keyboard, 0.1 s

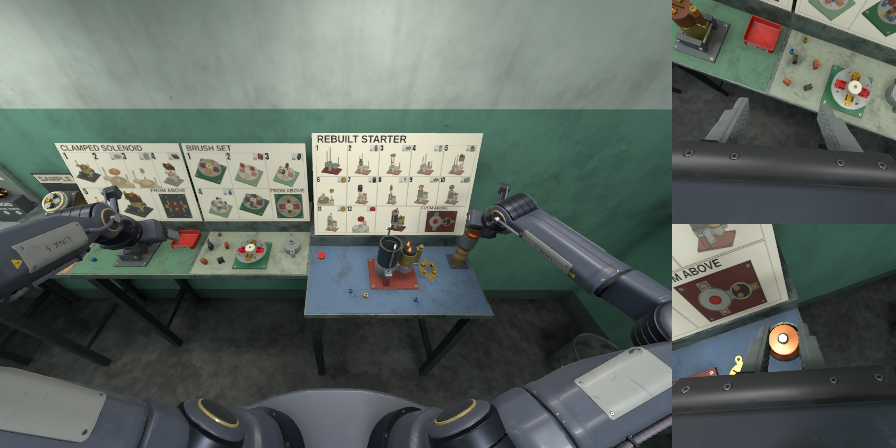R 450 569 548, 15 82 55, 96 -1 -26, 28. L -471 490 429, -14 82 56, 97 0 25, 76. Base. Head 0 45. Camera 749, 0 71 71, 100 0 0

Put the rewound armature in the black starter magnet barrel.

R> r11 x28
